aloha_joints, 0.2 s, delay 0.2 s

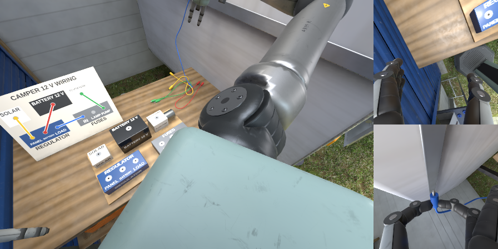R joints 51 112 -43 95 -53 -40 -32, 414 -866 477, 39 -85 -35, 11 43 -90, 8, tips 0 -15 128, 23 103 128, 0 11 130, -23 103 128. L joints 129 26 -128 123 -56 9 -147, 481 130 220, 17 1 -99, -83 -54 -15, 126, tips 0 76 145, 23 -74 147, 0 -74 147, -23 -74 147. Torso joints 801. Base. Head -63 54. Camera 87 -69 679, 26 -53 -81, -89 -45 0
[2.243, 0.450, -2.237, 2.140, -0.982, 0.160, -2.560, 1.00, 0.000, 0.076, 0.145, 0.023, -0.074, 0.147, 0.000, -0.074, 0.147, -0.023, -0.074, 0.147, 0.891, 1.950, -0.744, 1.666, -0.922, -0.699, -0.562, 0.07, 0.000, -0.015, 0.128, 0.023, 0.103, 0.128, 0.000, 0.011, 0.130, -0.023, 0.103, 0.128, 0.801, 0.000, 0.000, 0.000, -1.105, 0.936]

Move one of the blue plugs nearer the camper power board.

[2.243, 0.450, -2.237, 2.140, -0.982, 0.160, -2.560, 1.00, 0.000, 0.076, 0.145, 0.023, -0.074, 0.147, 0.000, -0.074, 0.147, -0.023, -0.074, 0.147, 0.998, 1.936, -0.851, 1.665, -1.053, -0.677, -0.069, 0.00, 0.000, -0.002, 0.120, 0.023, 0.104, 0.128, 0.000, -0.010, 0.116, -0.023, 0.104, 0.128, 0.801, 0.000, 0.000, 0.000, -1.105, 0.936]
